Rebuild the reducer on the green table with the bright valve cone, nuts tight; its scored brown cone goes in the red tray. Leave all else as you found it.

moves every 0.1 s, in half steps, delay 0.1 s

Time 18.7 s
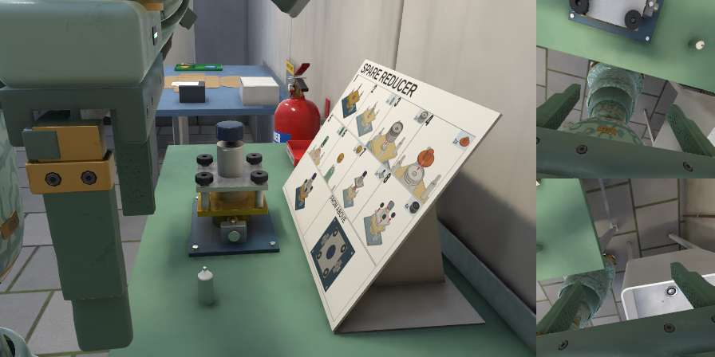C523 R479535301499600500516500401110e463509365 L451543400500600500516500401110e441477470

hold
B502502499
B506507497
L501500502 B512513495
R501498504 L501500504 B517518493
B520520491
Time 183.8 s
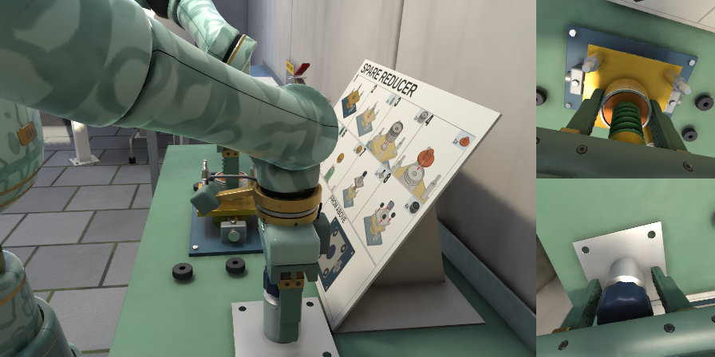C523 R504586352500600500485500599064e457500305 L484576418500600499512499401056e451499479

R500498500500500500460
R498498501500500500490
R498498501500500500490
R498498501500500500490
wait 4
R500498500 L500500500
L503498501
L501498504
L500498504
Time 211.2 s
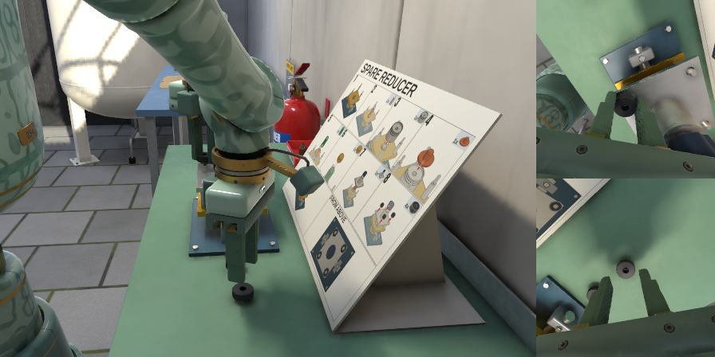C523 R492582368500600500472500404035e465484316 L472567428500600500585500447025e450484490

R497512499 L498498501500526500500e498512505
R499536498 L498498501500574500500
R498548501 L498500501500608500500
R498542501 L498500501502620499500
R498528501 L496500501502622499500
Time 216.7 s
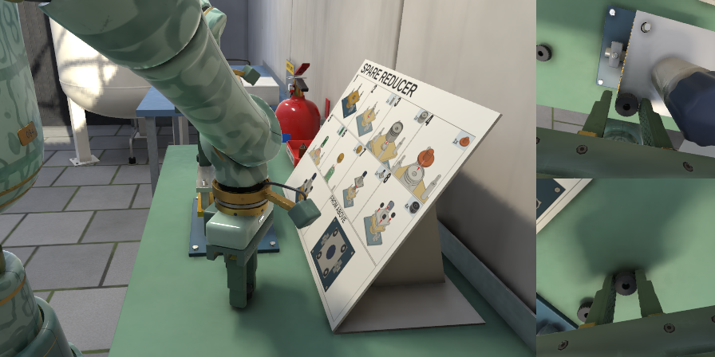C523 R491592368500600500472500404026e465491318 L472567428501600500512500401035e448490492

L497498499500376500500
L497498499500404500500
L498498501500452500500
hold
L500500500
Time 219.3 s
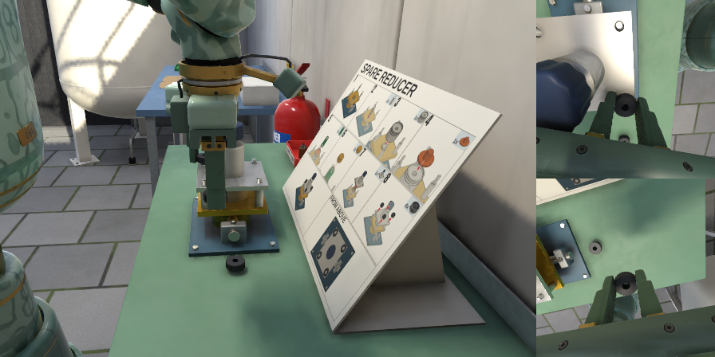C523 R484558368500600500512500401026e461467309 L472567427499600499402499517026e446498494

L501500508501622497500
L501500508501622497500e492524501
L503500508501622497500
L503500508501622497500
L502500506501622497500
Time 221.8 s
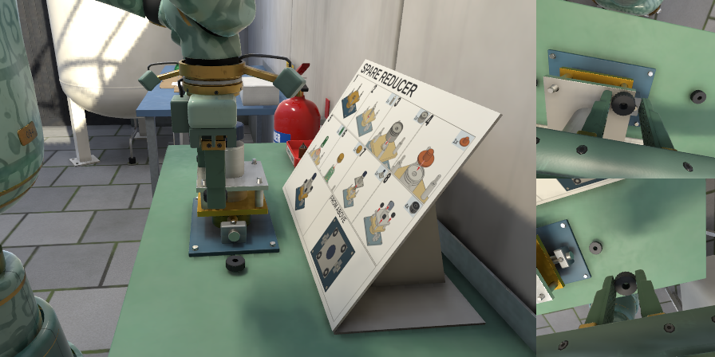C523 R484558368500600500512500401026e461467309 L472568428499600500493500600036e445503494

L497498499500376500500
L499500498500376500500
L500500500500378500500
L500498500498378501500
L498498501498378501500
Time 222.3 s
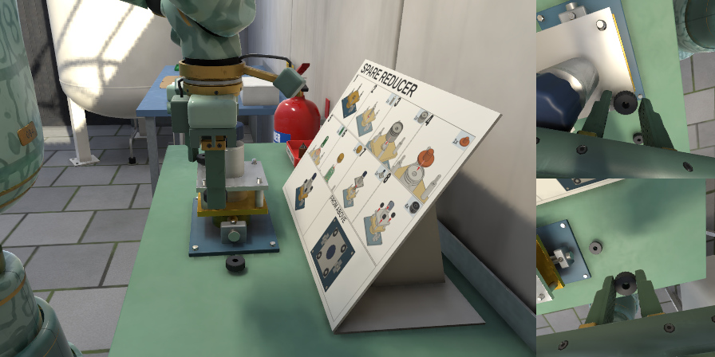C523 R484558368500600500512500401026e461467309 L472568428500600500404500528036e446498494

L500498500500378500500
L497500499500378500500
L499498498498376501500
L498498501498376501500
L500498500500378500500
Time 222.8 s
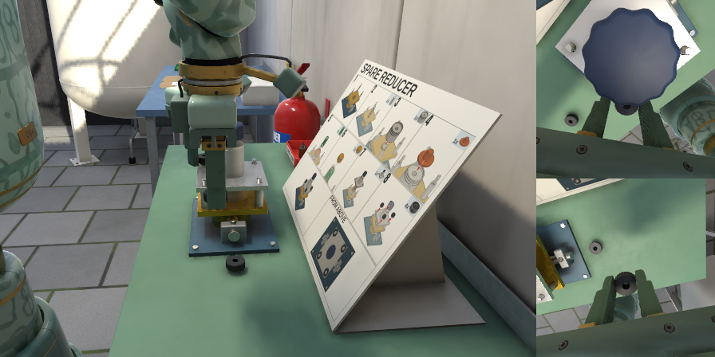C523 R484558368500600500512500401026e461467309 L472568428501600499432500427036e447493493

L498500501500378500500
L500500500498378501500
L498498501498378501500e503488497
L500498500500378500500
L497500499500378500500
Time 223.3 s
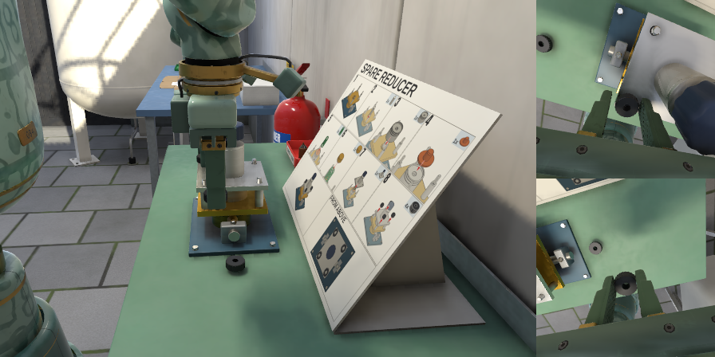C523 R484558368500600500512500401026e461467309 L472567428501600500534500406036e449488492

L499498498500404500500
L498498501500450500500
hold
hold
hold
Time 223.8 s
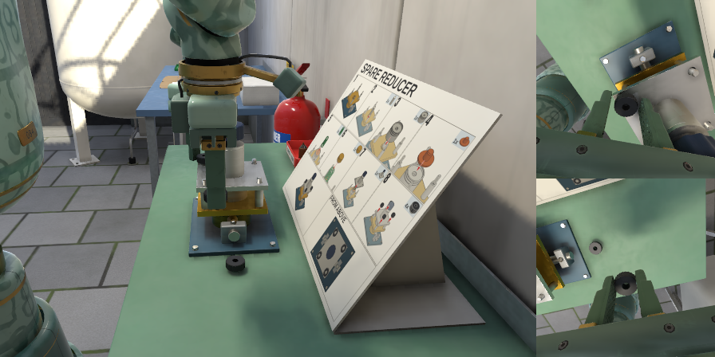C523 R484558368500600500512500401026e461467309 L472567428500600501584500447036e450485491

L500500500500500500464
hold
hold
hold
L498500501500526500500
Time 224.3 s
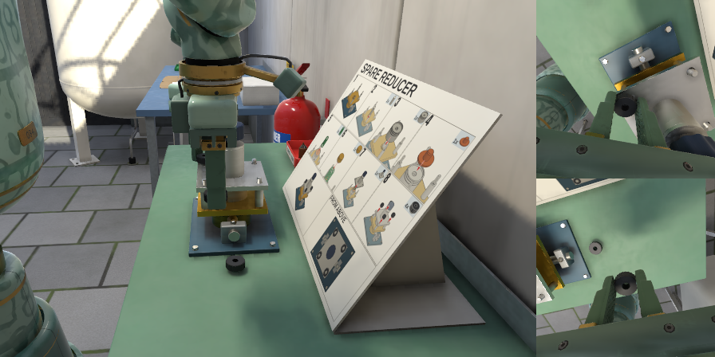C523 R484558368500600500512500401026e461467309 L472567428500600501584500446026e450485491

L498500501500574500500
L498500501500608500500
L496500501500622500500
L496500501500624500500
L496500501500624500500
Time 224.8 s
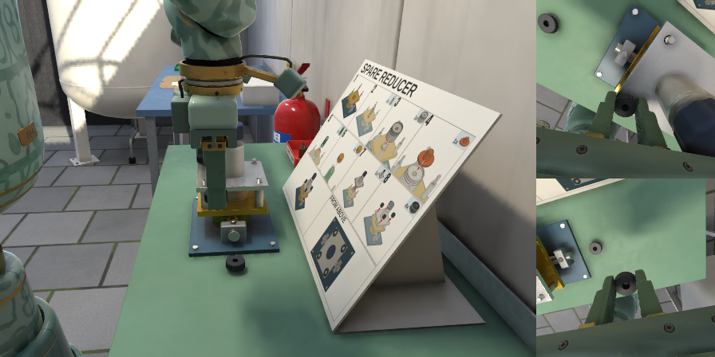C523 R484558368500600500512500401026e461467309 L473567428501600500534500406026e449489492

L497500503500624500500
L495500504502624499500
L496500506502624499500
L496500506502624499500
L496500508502624499500
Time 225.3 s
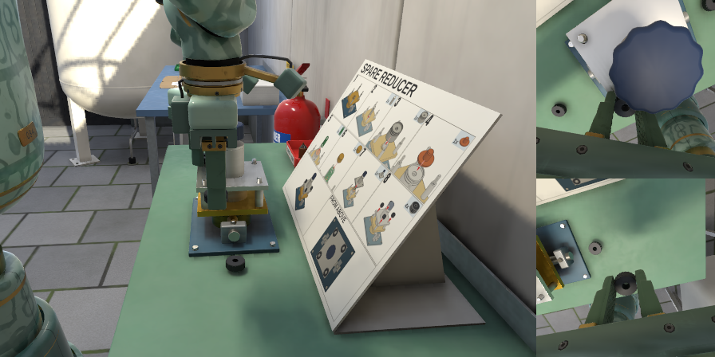C523 R484558368500600500512500401026e461467309 L473568427501600499432500427026e447494493

L496500508502624499500
L498500507502624499500
L499500509502624499500
L499500509502624499500
L501500508501624497500
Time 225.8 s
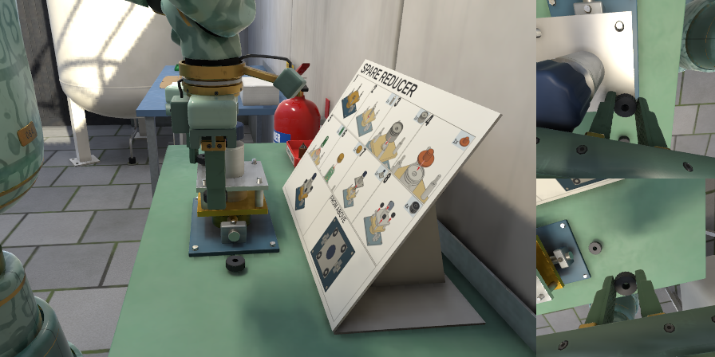C523 R484558368500600500512500401026e461467309 L472568427499600498404499528026e446499494

L501500508501624497500e492524503
L501500508501622497500
L503500508501622497500
L503500508501624497500
L503500508501624497500
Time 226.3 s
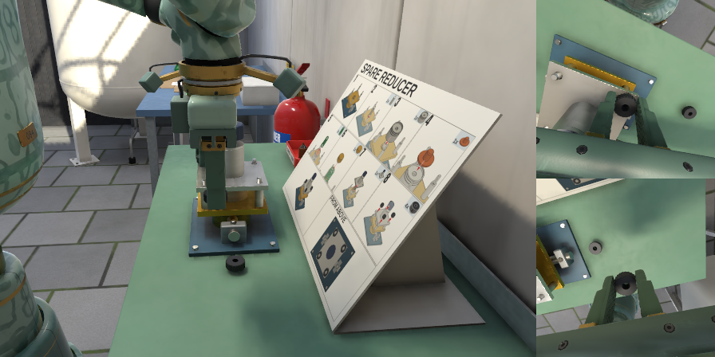C523 R484558368500600500512500401026e461467309 L472568427498600500481500598026e445504494

L504500505501624497500
L504500505499624498500
L504500505499624498500
L501500504499624498500
L501500504499624498500
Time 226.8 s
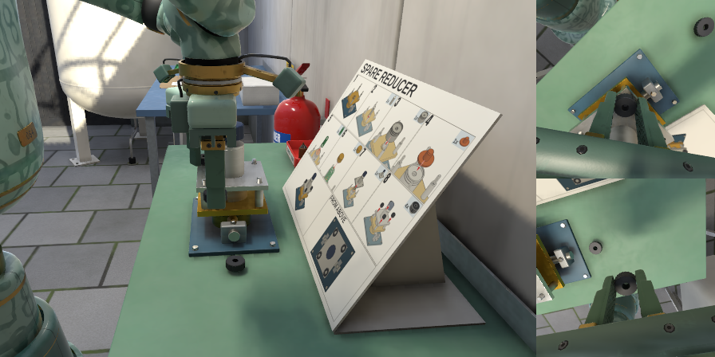C523 R484558368500600500512500401026e461467309 L472568428499600501579500561026e443508493

L501500502499598498510
L501500502502550499509
hold
hold
L500500500499474498500
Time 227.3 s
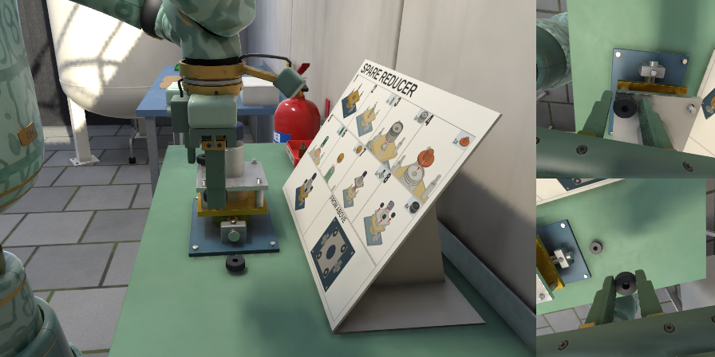C523 R484558368500600500512500401026e461467309 L472568428500600501600500499035e442510493

L498500501499426498500
L498498501498392501500
L499498498498380501500
L499500498500378500500e504488500
L500498500500376500500
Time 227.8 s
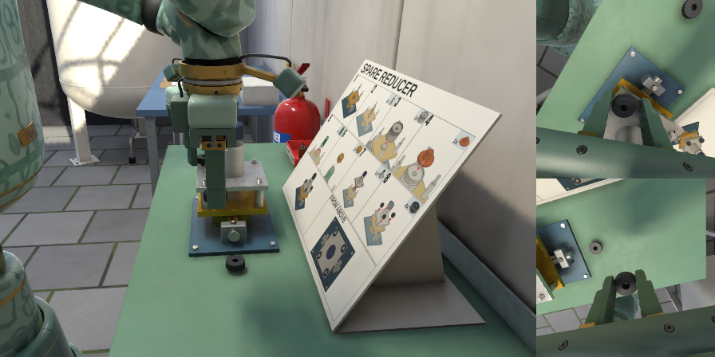C523 R484558368500600500512500401026e461467309 L472568428499600500586500551035e443508494

L498498501500376500500
L498498501500376500500
L499500498500378500500
L500500500500378500500
L500498500500378500500
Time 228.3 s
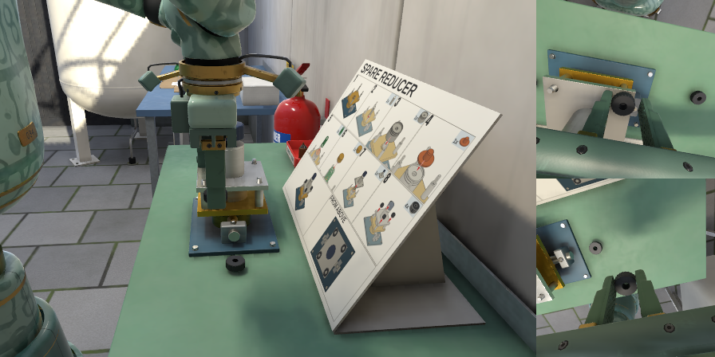C523 R484558368500600500512500401026e461467309 L472568428499600500482500598035e445503494

L500498500500378500500
L497498499500378500500
L497500499500376500500
L499498498497376499500
L500498500500378500500
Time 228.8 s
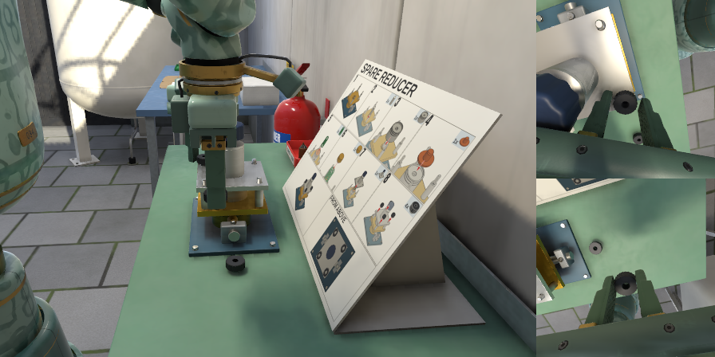C523 R484558368500600500512500401026e461467309 L472568428500600500404500528035e446498494

L500498500500378500500e504488499
L500500500500378500500
L498500501498378501500
L498498501498378501500
L498498501500376500500
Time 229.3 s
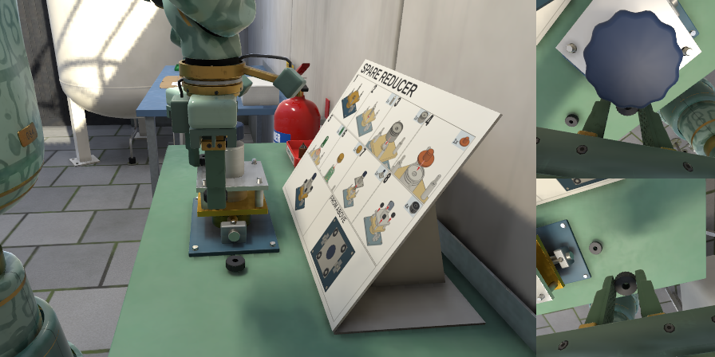C523 R484558368500600500512500401026e461467309 L472568428500600500431500427035e447495494

L499498498500376500500
L500500500500378500500
L500500500498378501500
L498498501498378501500
L498498501500378500500
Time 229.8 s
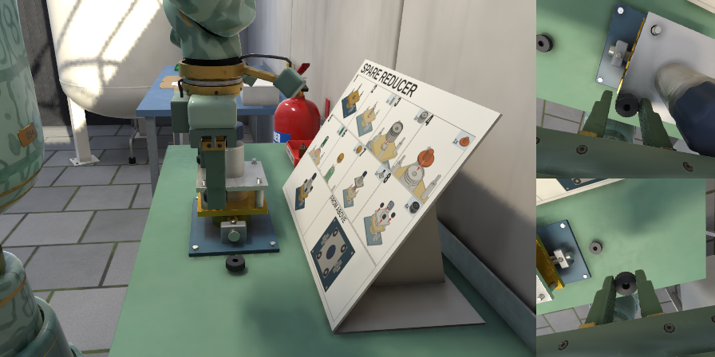C523 R484558368500600500512500401026e461467309 L472568428500600500534500406035e449489492

L499498498500404500500
L499500498500450500500
hold
hold
hold
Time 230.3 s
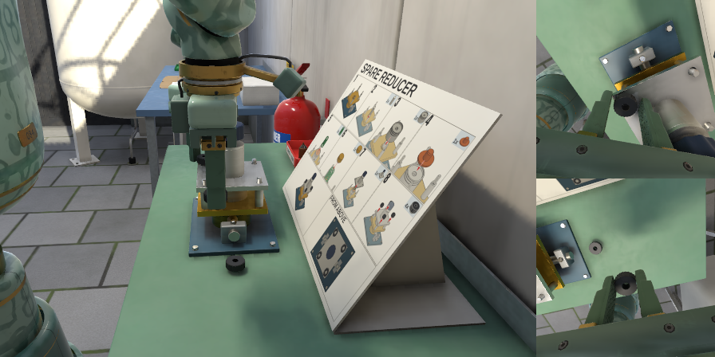C523 R484558368500600500512500401026e461467309 L472568428500600501585500447035e450485490

L498498501500500500465
hold
hold
hold
L498498501500528500500
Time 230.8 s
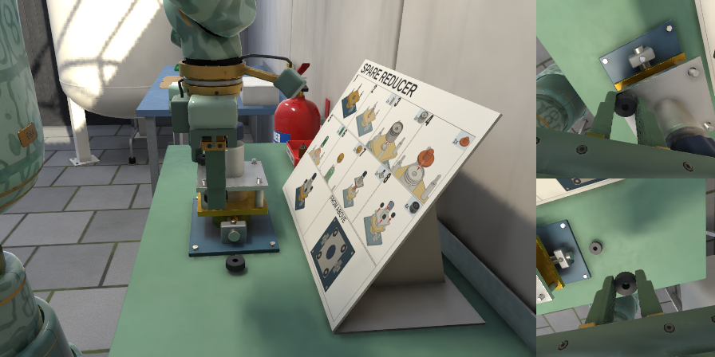C523 R484558368500600500512500401026e461467309 L472568428500600501585500447026e450485491

L498498501500574500500
L498500501500610500500
L498500501500624500500
L497500503500626500500
L497500503500626500500
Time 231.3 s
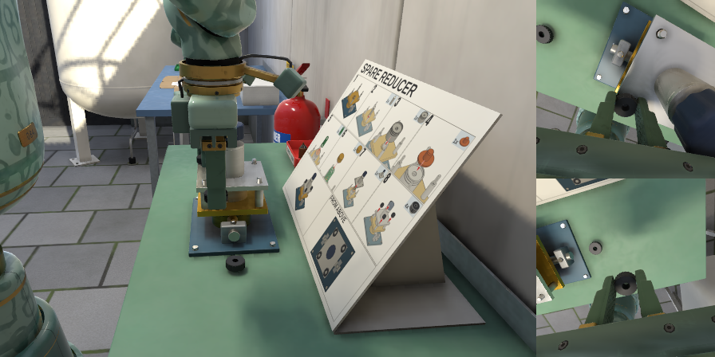C523 R484558368500600500512500401026e461467309 L473568427500600500522500402026e449489492

L497500503500626500500
L497500503500626500500
L498500505502626499500
L498500505502626499500
L498500505502624499500
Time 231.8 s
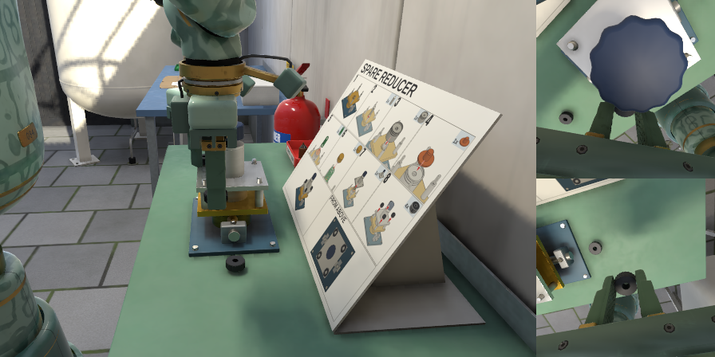C523 R484558368500600500512500401026e461467309 L472568427500600499429500430026e448494493

L498500507502624499500
L498500507502626499500
L498500507502626499500
L500500506502626499500e491524503
L500500504502628499500
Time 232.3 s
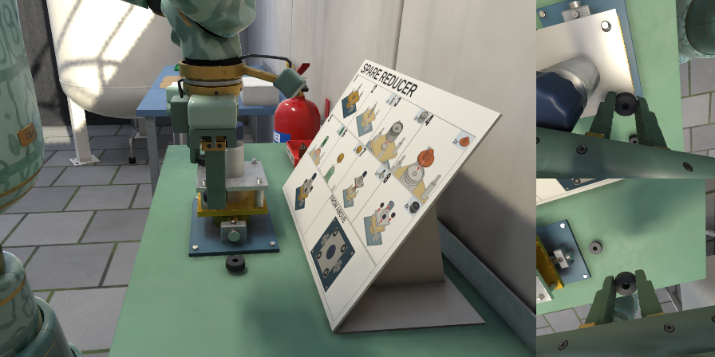C523 R484558368500600500512500401026e461467309 L472568427499600499410500543026e446499494

L499500503500628500500
L494500500500628500500
L494500502500628500500
L495500504502630499500
L498500505502628499500
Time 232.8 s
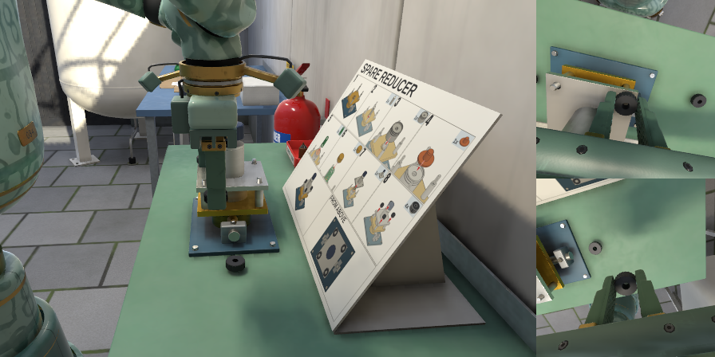C523 R484558368500600500512500401026e461467309 L472568427499600500499500600026e444504494

L500502506502628499500
L500502506500600500500
L501500504500554500500
L501500504
hold
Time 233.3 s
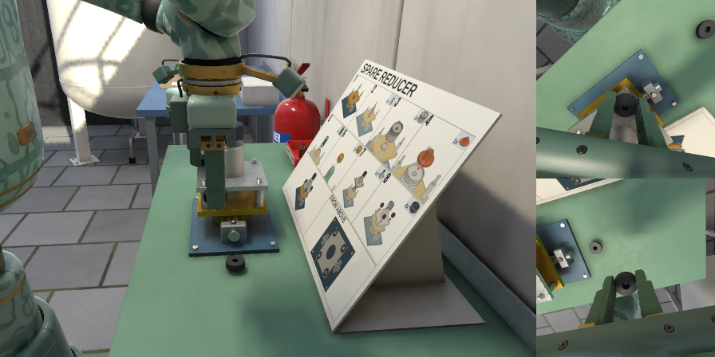C523 R484558368500600500512500401026e461467309 L472568427499600500571501571026e443507494

hold
L501500504502502499510
hold
hold
hold
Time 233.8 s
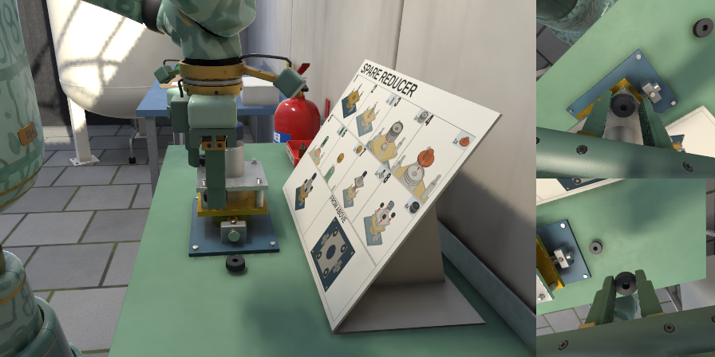C523 R484558368500600500512500401026e461467309 L472568428499600501571500570036e443507494

R504496516 L500482500499492498500
R513490548 L499452503499480498500
R523486581 L498442524500458500500
R530482604 L497460556500432500500
R532480616 L495494574498410501500
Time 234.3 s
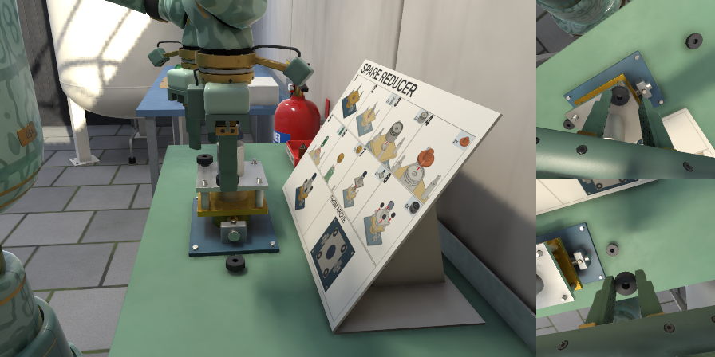C523 R487556377500600500511500401026e465467317 L472561429500600501560499580036e444502496

R533478620 L494524570500396500500
R532484610 L494540560500390500500
R528492594 L497546555500390500500
R520510567 L497546556500390500500
R511532534 L495546557500390500500
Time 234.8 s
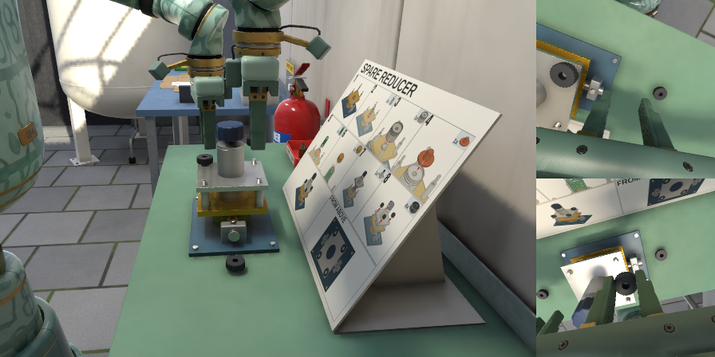C523 R495553407500600500512500401026e469469344 L471567448500600500465500594036e437500509

R503534509 L495546557500388500500
R499520498 L497546555500388500500
R499504498 L497544555502392499500
L496542553501398497500
L496530540499424498500
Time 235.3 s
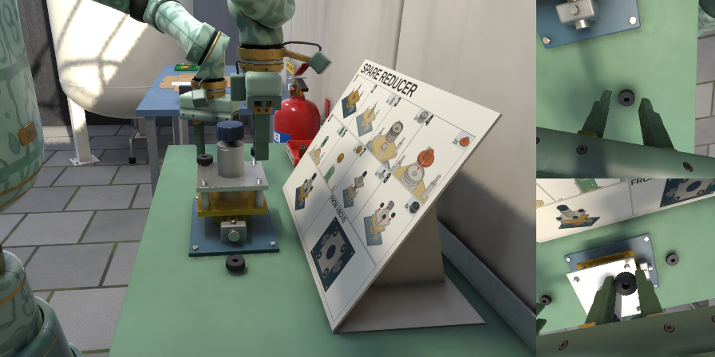C523 R496558410500600500511500401026e470474349 L471578461500600500405500531036e429503517

L499514520500462500500
L500502504
hold
hold
hold
R497512499500462500500 L499522498
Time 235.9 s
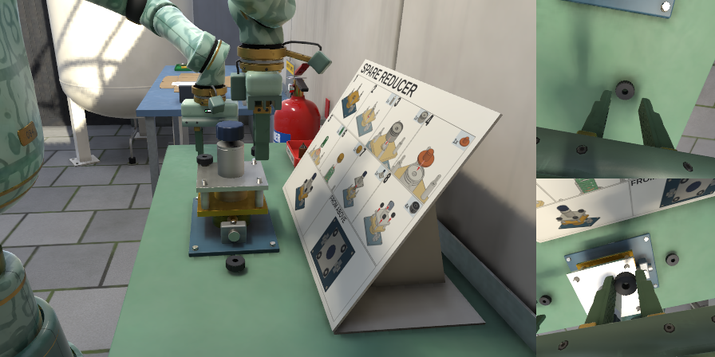C523 R496558410500600500512500401026e470474349 L470582466500600500400500496036e426504519

R499524496500428500500 L501544497
R499532496500436500500 L501548497
R499528496500466500500 L501536497
R497522499500486500500 L500520500
R498512501 L498506501500500500464
